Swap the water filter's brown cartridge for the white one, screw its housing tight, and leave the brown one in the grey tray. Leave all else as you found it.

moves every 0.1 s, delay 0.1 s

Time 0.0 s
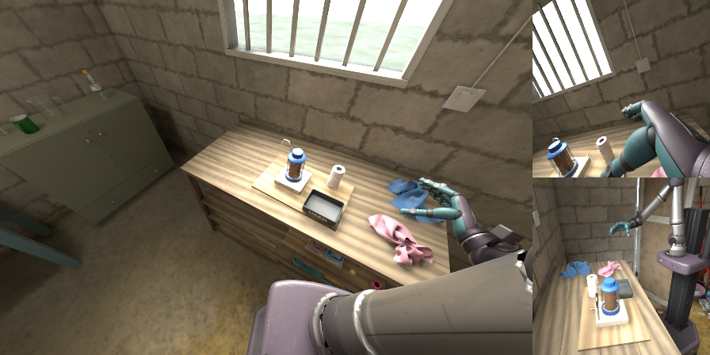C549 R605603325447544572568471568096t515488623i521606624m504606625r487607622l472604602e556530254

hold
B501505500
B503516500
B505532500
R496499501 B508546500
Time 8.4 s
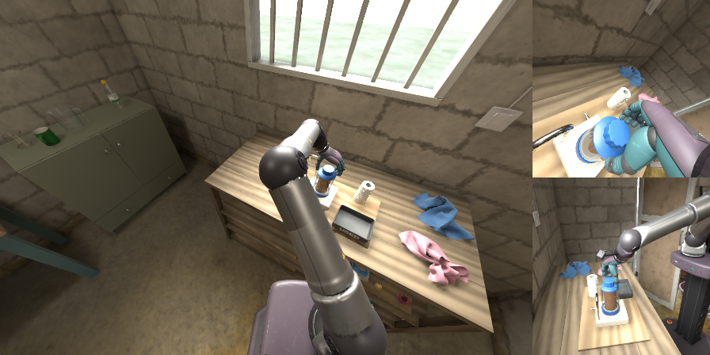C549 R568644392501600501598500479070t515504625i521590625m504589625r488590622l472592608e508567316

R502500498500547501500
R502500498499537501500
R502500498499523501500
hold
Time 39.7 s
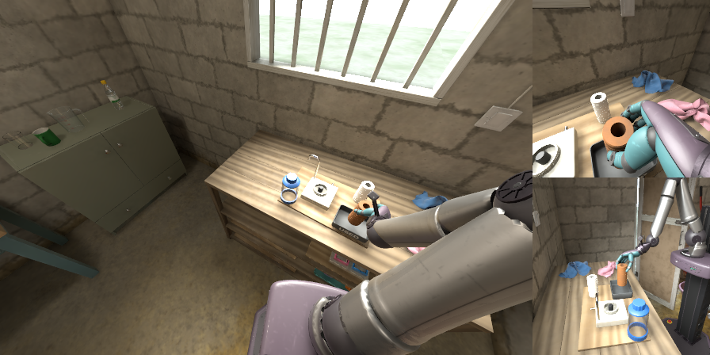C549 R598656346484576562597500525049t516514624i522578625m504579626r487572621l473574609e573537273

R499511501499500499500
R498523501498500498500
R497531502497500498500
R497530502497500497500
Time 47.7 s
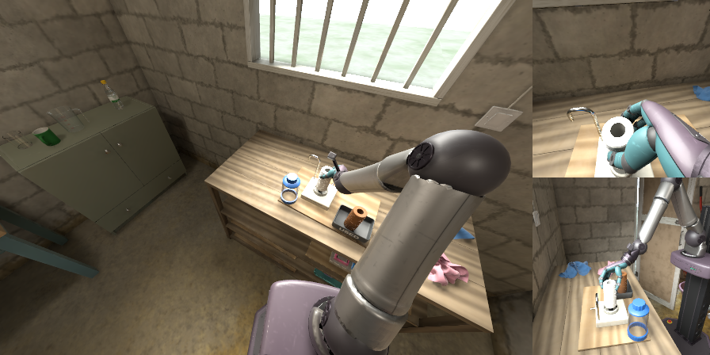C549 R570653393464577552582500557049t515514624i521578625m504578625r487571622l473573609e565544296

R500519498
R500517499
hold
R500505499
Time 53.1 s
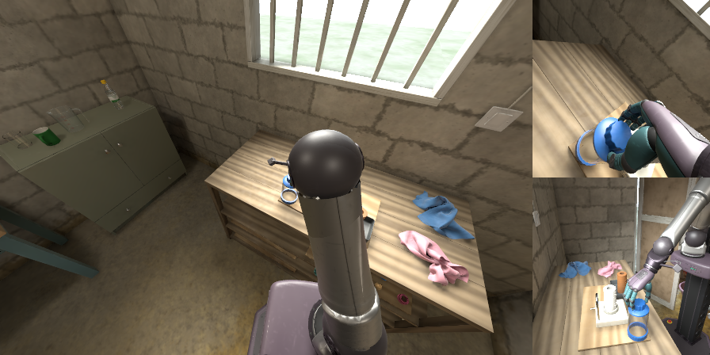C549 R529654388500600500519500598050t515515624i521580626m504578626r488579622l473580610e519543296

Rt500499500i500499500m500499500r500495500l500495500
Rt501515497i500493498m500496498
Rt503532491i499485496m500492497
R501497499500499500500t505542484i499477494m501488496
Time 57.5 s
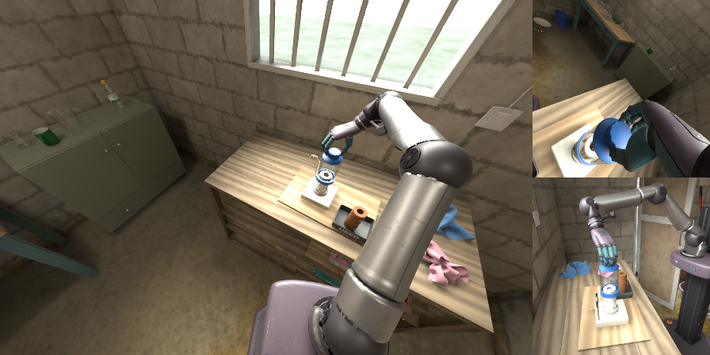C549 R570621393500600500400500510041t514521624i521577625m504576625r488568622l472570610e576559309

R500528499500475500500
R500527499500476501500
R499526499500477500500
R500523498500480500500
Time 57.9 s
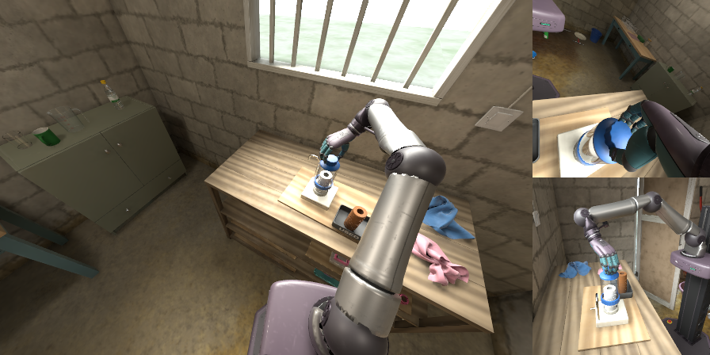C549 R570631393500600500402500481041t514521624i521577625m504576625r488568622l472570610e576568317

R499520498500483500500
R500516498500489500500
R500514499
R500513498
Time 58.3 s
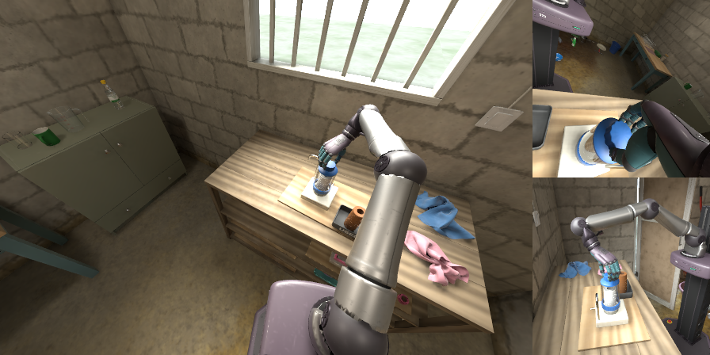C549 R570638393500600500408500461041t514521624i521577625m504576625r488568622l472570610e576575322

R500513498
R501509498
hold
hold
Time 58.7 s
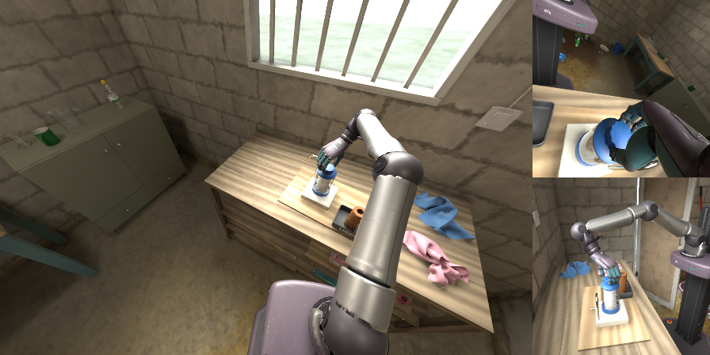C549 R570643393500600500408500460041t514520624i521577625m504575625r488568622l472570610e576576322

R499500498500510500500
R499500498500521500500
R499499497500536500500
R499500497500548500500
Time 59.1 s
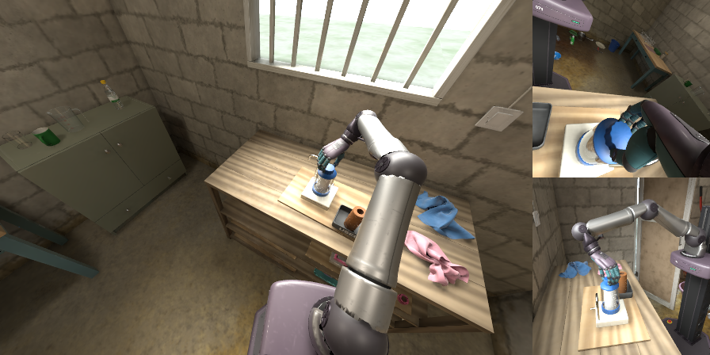C549 R570643393500600500405500468041t513520624i521577625m504575625r488568622l472570610e577574321

R499500498500558500500e500452461
R499500498500563500500t507541484i500475493
R499500498500566500500
R499500498501567500500
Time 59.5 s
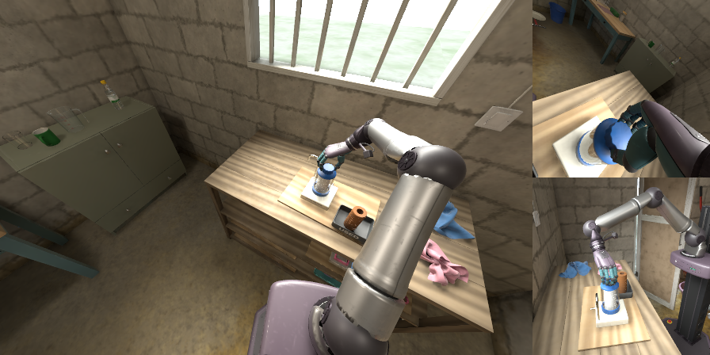C549 R569643393500600499403500526041t512520624i522576625m504575625r488568622l472570610e577560309

R498500498501567500500t509541484i498476494m500484496
R498500498501567500500
R499500498500562500500
R498500498500558499500
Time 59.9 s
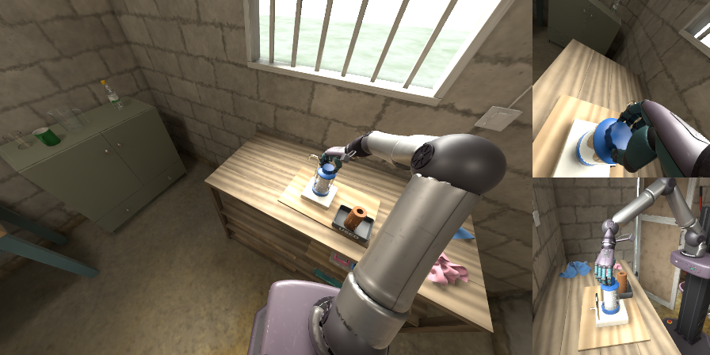C549 R569643393500600500440500580041t511520624i523576625m504575625r488568622l472570610e568546298

R498500498500553499500t510541484i498475493
R498500498500549499500
R498500498500546500500
R498500499500545500500e422511513
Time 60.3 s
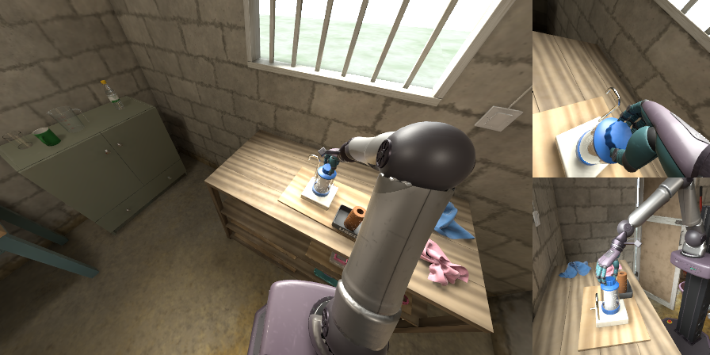C549 R570643392500600499508501600041t514520624i522577625m503576626r488568622l472570610e548540296

R498500499500546499500
R498500499500547499500
R498500500500551499500
R498499500500557499500e422556525
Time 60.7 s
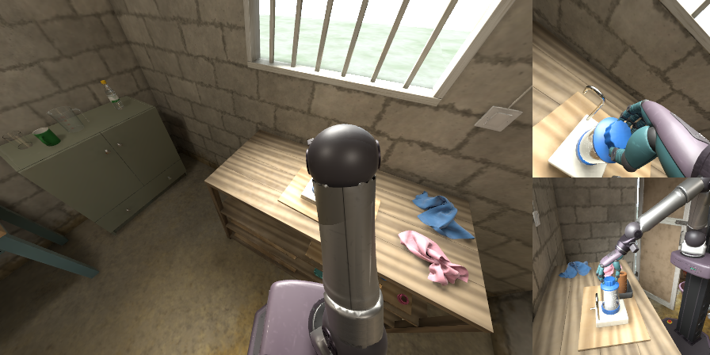C549 R570644392499600500557501582041t515521624i522577625m503575625r488568622l472570610e523545301

R498499501499563499500
R499499501499566499500
R499499501500567499500
R500499501500567499500
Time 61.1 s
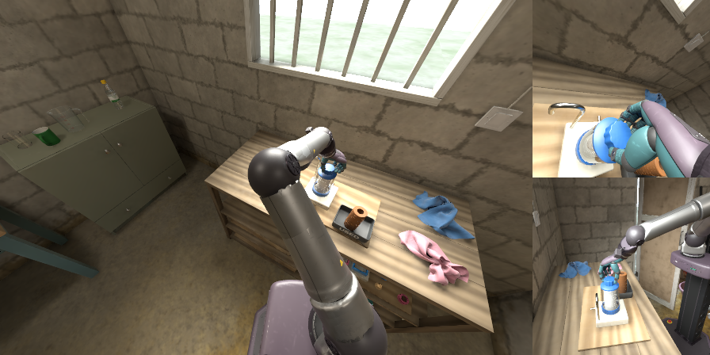C549 R570643393499600500593501538041t516520624i522577625m503575626r488568622l472570610e501564310

R500499500500566499500
R500499500500564500500
R500499500500556500500
R501499500499545500500
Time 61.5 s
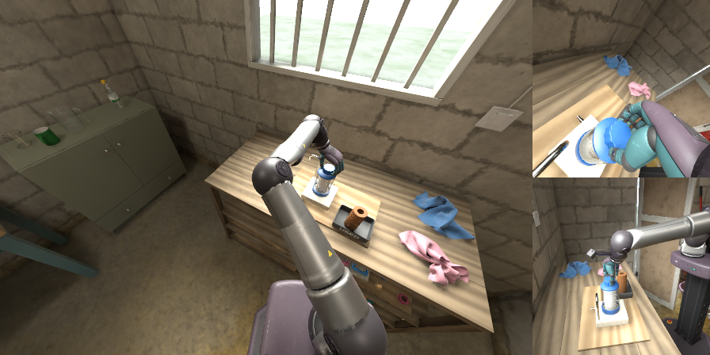C549 R570644393500600500593500464041t516520624i522577625m503575626r488568622l472570610e504581323

R501499499499530500500
hold
R501499499500507501500
Rt505541484i498474493m502484495
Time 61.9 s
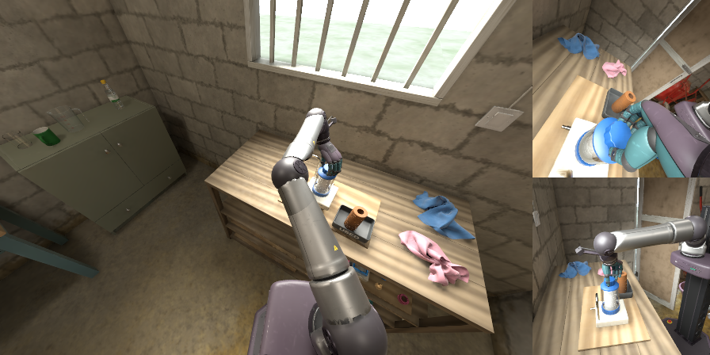C549 R569644393500600500564500423041t516520624i522577625m503575626r488568622l472570610e515587331

hold
hold
R500499499500499500500t503530491i499481496m501489497
R500499499500497500500t501509498i500494499m500497499
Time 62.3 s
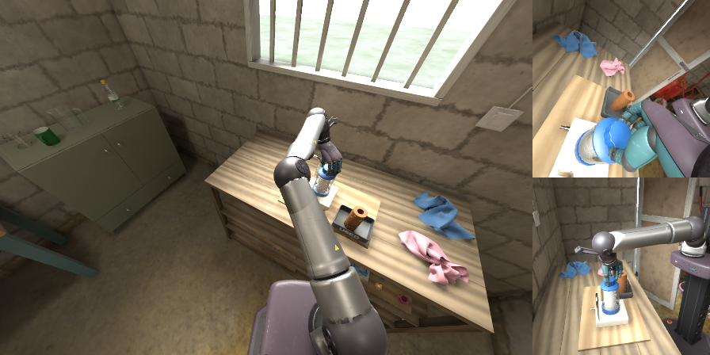C549 R569644393500600500563500422041t516520624i520577625m504575626r488568622l472570610e516588331

R500499499500490500500t500499500i501501500m500501500r500501500l500501500
R501499499501481500500t500497500i500503500m500503500r500504500l500504500
R500499499501467500500t500494500i500505500m500505500r500507500l500507500
R500499498501455500500t499485500i500513500m500513500r500514500l501515500
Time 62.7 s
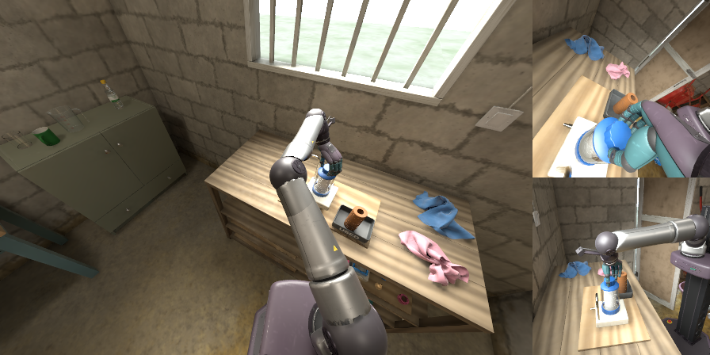C549 R569644393500600500570500428046t516518624i521580625m504578626r488570622l472572610e513586330

R500499497500444500500t499488500i500509500m500511499r500514500e459469464
R500499497500438499500t499494500i500501500m500504499r500510500
R501499497500434499500t499500500l500503499
R500499497500433499500t500502500m500498500
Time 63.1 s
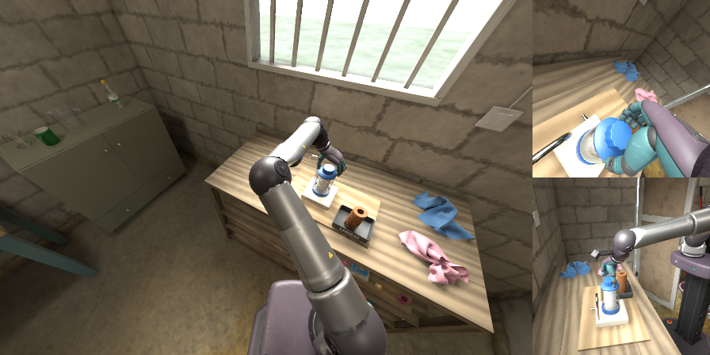C549 R569644393499600500599501486068t515506624i521588626m504588625r488586622l473587610e501577319

R501500497500433499500
R501500497501434500500
R501500497501440500500
R500499498501445500500
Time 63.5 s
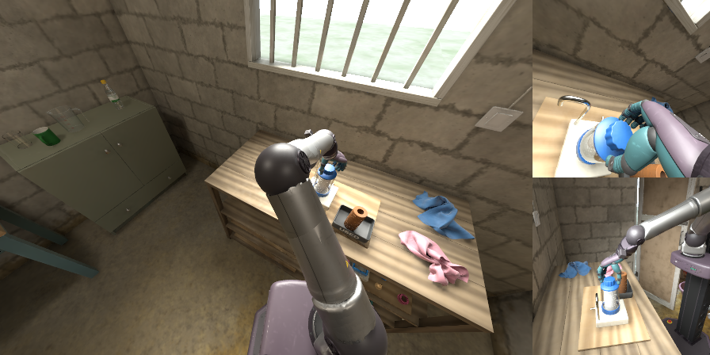C549 R570644393499600499581502558065t515507624i521587626m504587625r488586622l473588609e506557307

R500498498502450500500e582461479
R500497499502453500500e582472482
R501496499502454500500e578482485
R501496499501455500500e575491488
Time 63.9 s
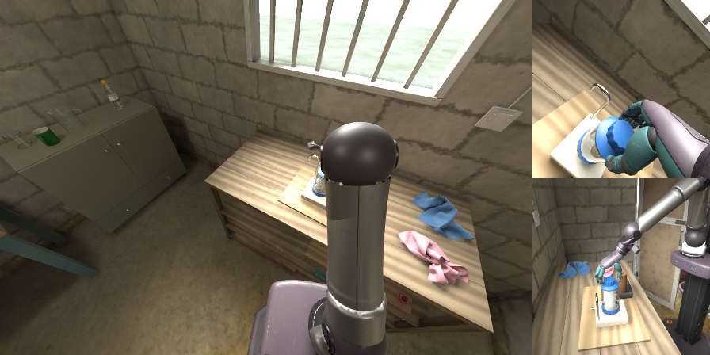C549 R569645392500600499536501593065t515507624i521587626m504587625r488586622l473588609e531543300

R502496499501453501500e574499491
R502496500501452501500
R502496500501448501500
R502497500501442502500
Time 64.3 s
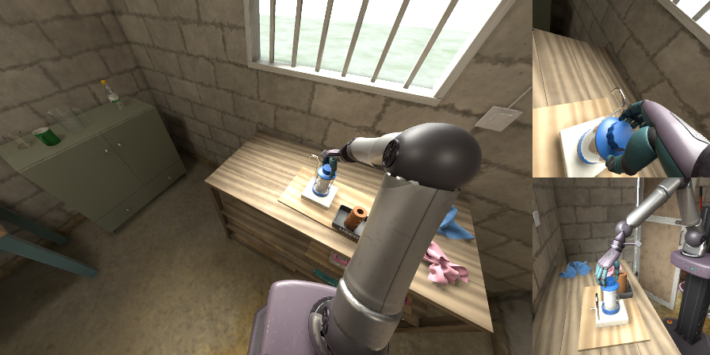C549 R569645392501600498484502599065t515507624i521587626m504587625r488586622l473588609e554541297

R502497500501437502500
R503498499501434502500
R502498499501433502500
R502499499500433502500
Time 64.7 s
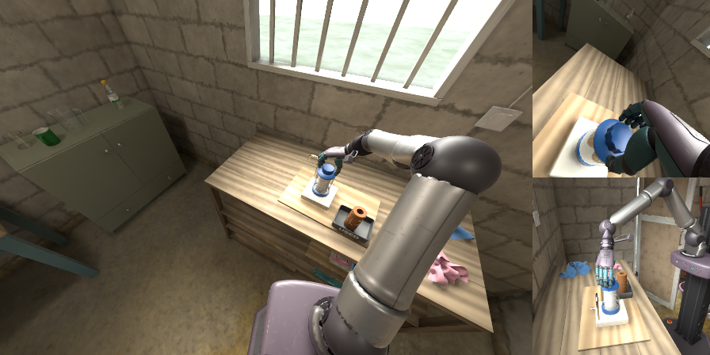C549 R569644393501600500423501564065t515507624i521587626m504587625r488586622l473588609e572550301

R502499499500435501500
R502500499499437501500
R502499498499444500500
R501499498499454500500
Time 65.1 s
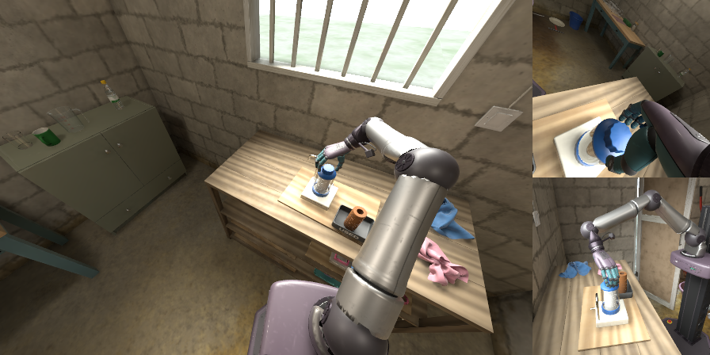C549 R569644393500600501400500503065t515507624i521587626m504587625r488586622l473588609e579565313

R501499498499468500500
hold
hold
hold
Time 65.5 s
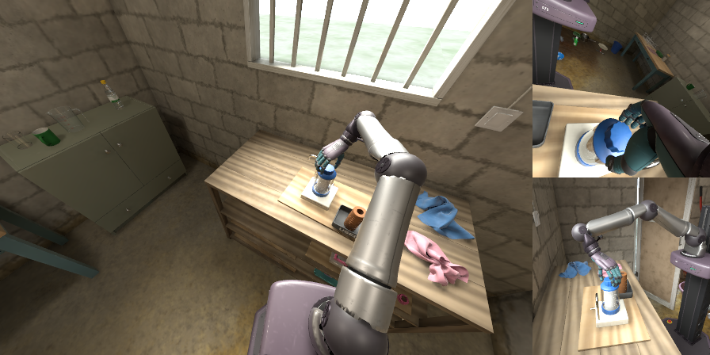C549 R570644392500600500408500460065t515507624i521587626m504587625r488586622l473588609e577576322

hold
Rt500507500i500495500m500494500r500494500l500493500
R500500499500502500500t500513500i500489500m500488500r500488500l500487500
Rt500512500i500489500m500488500r500488500l500488500
Rt500511500i500488500m500488500r500488500l500488500
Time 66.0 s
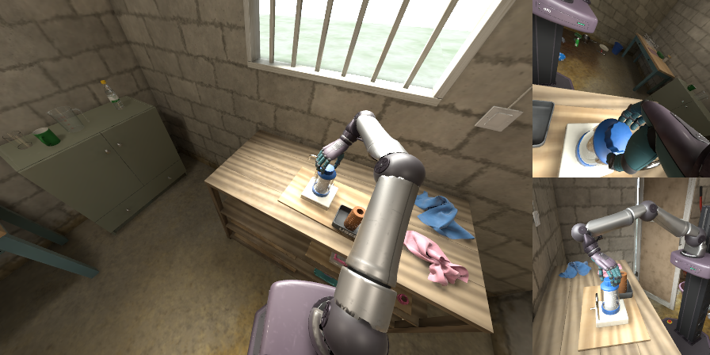C549 R570644393500600500408500460053t515513624i521581626m504581625r488580622l473581609e577577322

Rt500504500i500496500m500499500r500496500l500498500
R501499499500502500500t502521495i500489497m501496498
R501500499500510500500t503537488i499481495m501492497
R500499498500522500500t504541485i499477494m501489497
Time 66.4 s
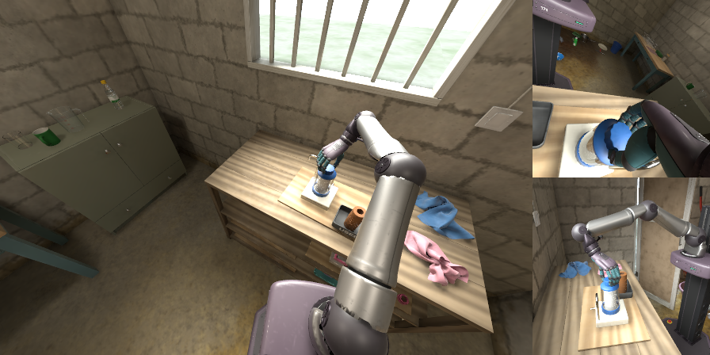C549 R570644393500600500408500462043t515518625i521576626m504576625r488571622l473573609e577576322

R499499498500538500500t505541484i499474493m500485496r500498500l500498500
R499499498500552500500i499473493r500497500l500496500
R499499498500563500500l500497500
R499499498501569500500
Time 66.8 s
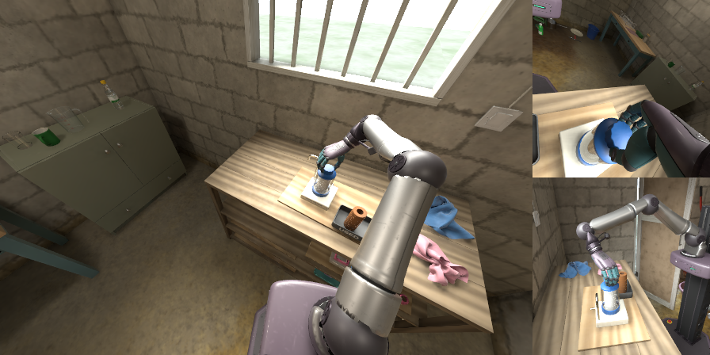C549 R570644392500600499400500496041t515520624i522576625m504576625r488570622l473572609e580568315

R498499498501571500500
R498500498501572500500
R498500498500573500500
R498500498500571499500e439465481
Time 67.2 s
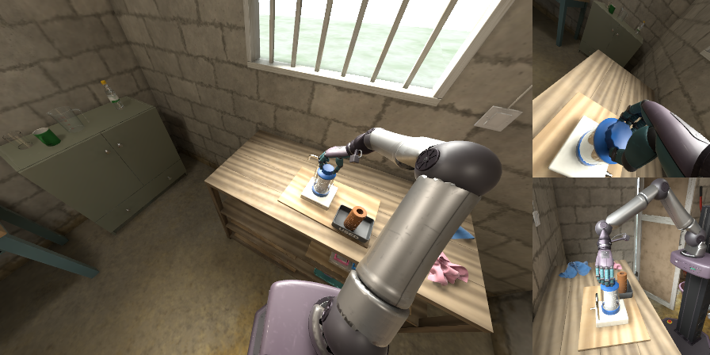C549 R569644393500600499427500569041t514520624i522576626m503576625r488569622l473571609e575551301

R499500498500564499500
R499500498501555499500
R499500498501549499500
R499500499500546499500e425501510
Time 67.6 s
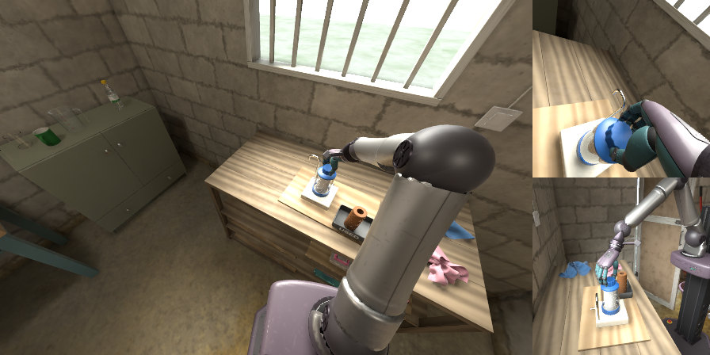C549 R569644392500600499487501599041t514521624i522576626m503576625r488569622l473571609e556541296

R499500499500545499500e422509513
R499500499499545499500
R500501499499550499500t507540484
R500500499499558499500
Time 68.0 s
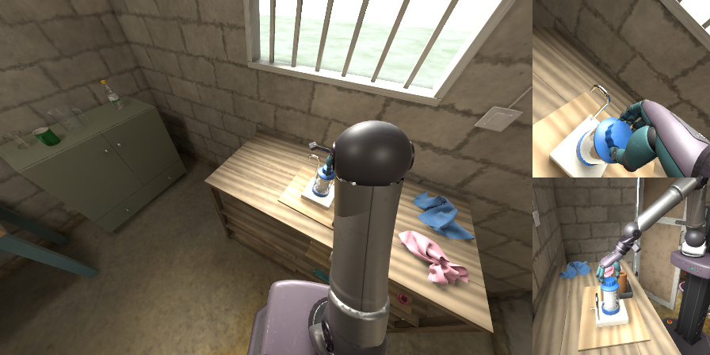C549 R569645392499600500545500589041t515521624i522577626m503576625r488569622l473571609e532542299

R500499500499565499500
R499499500499569498500
R499499500499571498500
R500499500499572498500
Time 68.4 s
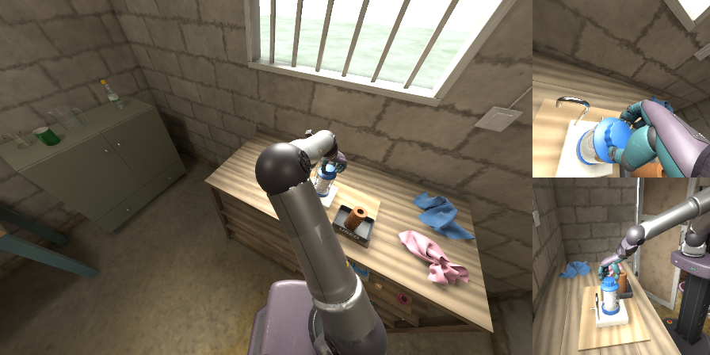C549 R570645393498600500587502549041t517520624i522577626m503575625r488569622l473571609e504560308

R500499500499572499500
R500499500499569499500
R500499499499562500500
R500499499499550500500
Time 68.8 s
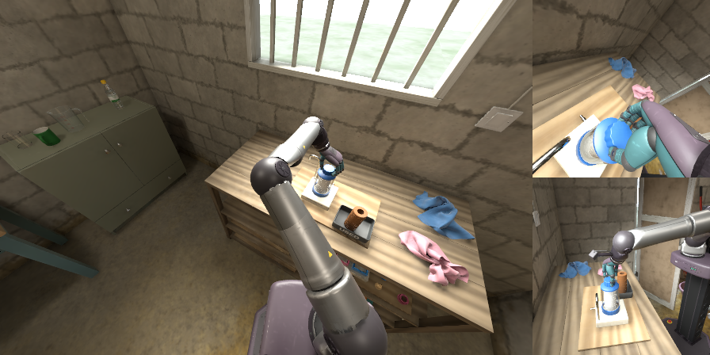C549 R570645393500600501592501461041t516521624i522577626m503576625r488569622l473571609e503580322

R500499498499535500500
R500499498499519500500
hold
hold
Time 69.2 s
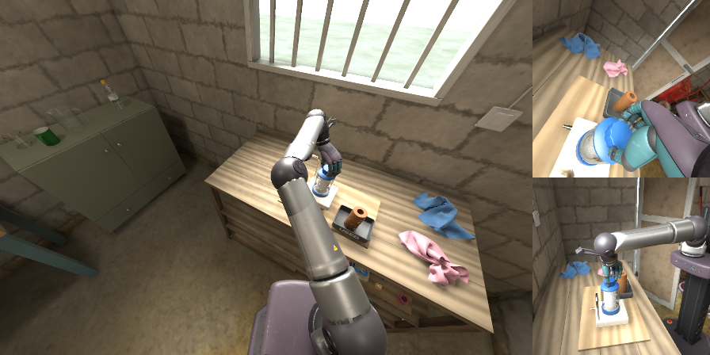C549 R570645393500600501564500423041t516521624i522577626m503576625r488569622l473571609e515587330

hold
Rt503541484
Rt502531490i498479495m501489497
Rt500511498i499493499m500496499
R500499498500497500500t500499500i500501500m500501500r500501500l500501500
R500499498500490500500t500497500i501503500m500503500r500504500l500504500
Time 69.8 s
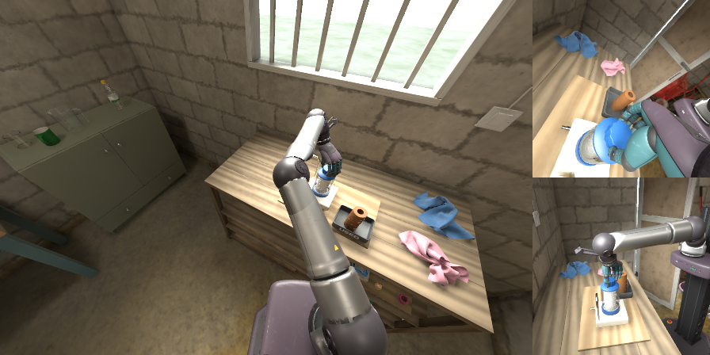C549 R569645393500600500563500422042t517520624i521577626m503576625r488569622l473571609e515588331

R500499499500481500500t500496500i501505500m500505500r500506500l500506500
R500499498500467500500t499485500i500513500m500514500r500517500l500516500
R500499498500455500500t499488500i499510500m500509500r500513500
R500499498500444500500t499494500i499502500m501503500r500510499
